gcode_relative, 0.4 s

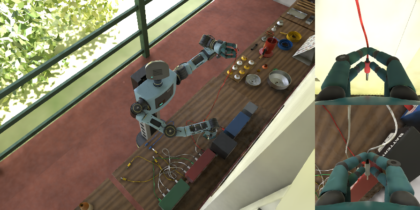R 513 79 981, -3 4 -100, 82 58 0, 0, tips 19 -6 130, 19 7 131, -19 12 131, -19 -12 131. L 397 337 1595, 99 0 16, 0 100 0, 0, tips 19 5 130, 19 -5 131, -19 -12 131, -19 12 131. Base. Camera 780 -662 2594, -40 35 -85, 71 70 -5

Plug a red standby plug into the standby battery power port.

G4 P0
